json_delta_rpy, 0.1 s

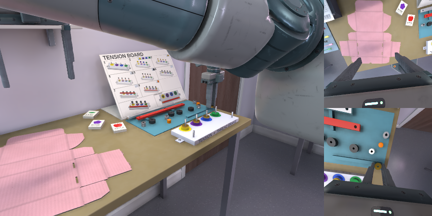R 548 -256 25, 0 0 -100, 12 -99 0, 26. L 471 473 271, 0 0 -100, 0 -100 0, 128. Base. Camera -106 539 380, 75 -56 -35, -60 -80 0

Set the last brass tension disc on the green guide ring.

{"right": {"position": {"x": -5.9, "y": 4.8, "z": 18.5}, "grip": 0.00}}
